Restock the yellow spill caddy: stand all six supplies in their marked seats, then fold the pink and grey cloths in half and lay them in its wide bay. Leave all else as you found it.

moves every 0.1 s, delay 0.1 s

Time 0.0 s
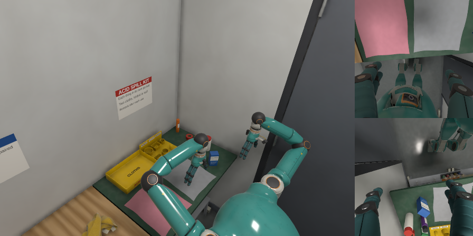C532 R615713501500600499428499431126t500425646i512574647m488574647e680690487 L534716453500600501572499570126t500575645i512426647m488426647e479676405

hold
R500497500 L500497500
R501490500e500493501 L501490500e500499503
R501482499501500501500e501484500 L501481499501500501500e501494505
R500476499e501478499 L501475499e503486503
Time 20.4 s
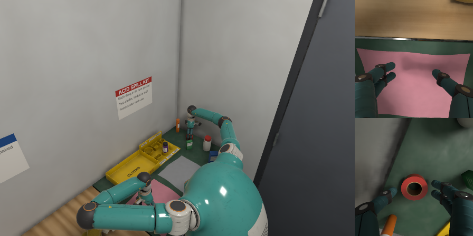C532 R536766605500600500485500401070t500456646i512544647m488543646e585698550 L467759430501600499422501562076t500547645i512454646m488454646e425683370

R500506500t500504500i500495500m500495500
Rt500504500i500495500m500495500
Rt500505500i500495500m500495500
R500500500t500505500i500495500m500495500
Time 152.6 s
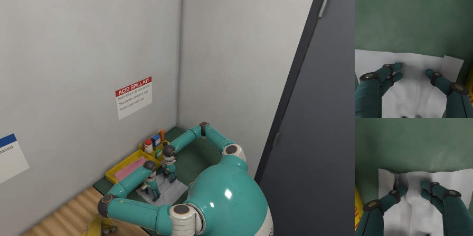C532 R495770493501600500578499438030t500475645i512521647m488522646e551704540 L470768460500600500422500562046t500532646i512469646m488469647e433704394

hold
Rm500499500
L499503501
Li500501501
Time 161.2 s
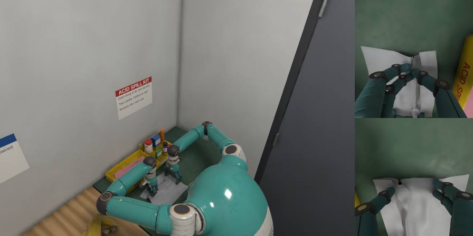C532 R500769494499600501578501438078t500452646i512547647m488547647e556703542 L470760460499600501422499562000t500504645i512486644m488495648e433699394

R500503500
R500503500
R500504500
R500503500
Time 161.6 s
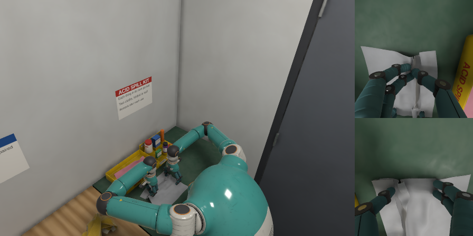C532 R500770494499600501578501438078t500452646i512547646m488547646e556704542 L470760460499600501422499562000t500504645i512486644m488495648e433699394

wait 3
Rt500502500i500498500m500498500
R499503501t500506499i500495500m500495500
R498502501t500511499i500492500m500492500
R498502502t500514499i500488500m500488500
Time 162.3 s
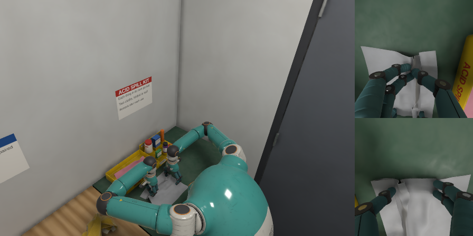C532 R500770494500600501578501438075t500455645i512547646m488547646e555704542 L470760460499600501422499562000t500504645i512486644m488495648e433700394

R497503502t500513499i500486500m500487500
R497503503t500510499i500487499m500487499
R497502503i500489499
R497502503t500502500i500491500m500491500
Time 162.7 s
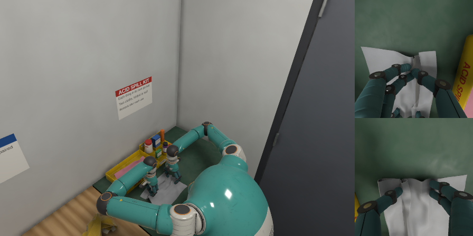C532 R499770494500600501578500438051t500469644i512538646m488538646e555704542 L470760460499600501422499562000t500504645i512486644m488495648e433699394

R497502502m500495500
R497502502t500496501i500498501m500498501
R497502503t500494501i500499500m500499500
R496503503t500494501i500499500m500500501
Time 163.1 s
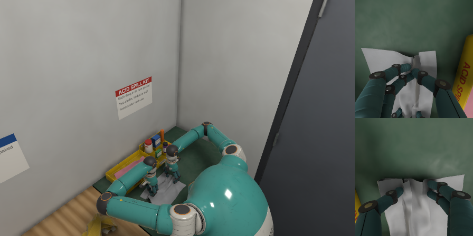C532 R498770495500600501578501438050t500469644i512536646m488536646e555704541 L470760460499600501422499562000t500504645i512486644m488495648e433699394

R496503503t500497501i500496500m500497500
R497502503t500503500i500497500m500497500
R497502503t500508499i500494500m500492499
R497502503t500513498i500491499m500488499
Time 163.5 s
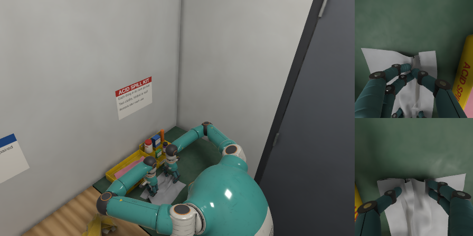C532 R498770495500600501578501438053t500467645i512536646m488538647e555704541 L470760460499600501422499562000t500504645i512486644m488495648e433699394

R497502502t500512497i500489498m500487498
R497502502t500510497i500487498m500489498
R497502502t500507499i500489499m500492499
Rt500502501i500495500m500496500
